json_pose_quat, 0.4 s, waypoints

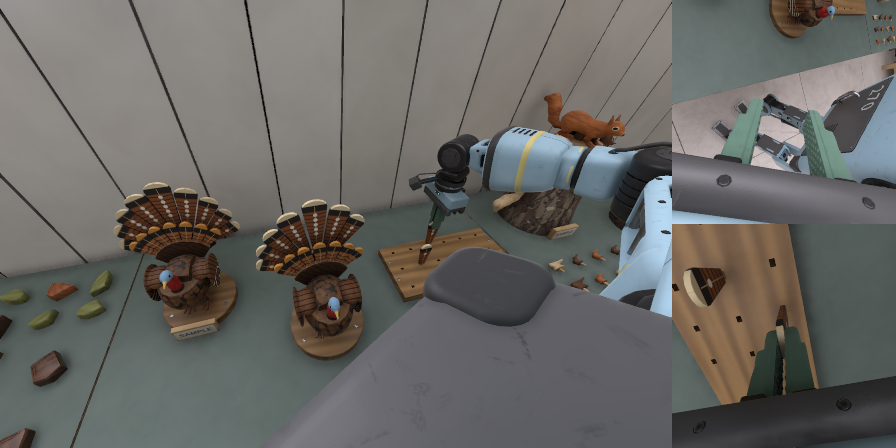R 380 -607 112, 0 0 -100, 91 -41 1, 5. L 329 257 410, 0 -70 -71, -72 -49 48, 37. Base. Head -40 42. Camera 146 -54 582, 57 -48 -66, -64 -77 0
{"right": {"position": [0.380, -0.607, 0.112], "rotation": [0.002, 0.841, 0.541, 0.002], "gripper": 0.005}, "left": {"position": [0.329, 0.257, 0.410], "rotation": [0.350, 0.850, -0.363, 0.151], "gripper": 0.037}, "base": [0.000, 0.000, 0.000], "head": [-0.697, 0.725]}

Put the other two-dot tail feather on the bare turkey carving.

{"right": {"position": [0.382, -0.583, 0.150], "rotation": [-0.027, 0.840, 0.540, 0.042], "gripper": 0.000}, "left": {"position": [0.328, 0.256, 0.410], "rotation": [0.350, 0.851, -0.363, 0.149]}, "base": [0.000, 0.000, 0.001]}
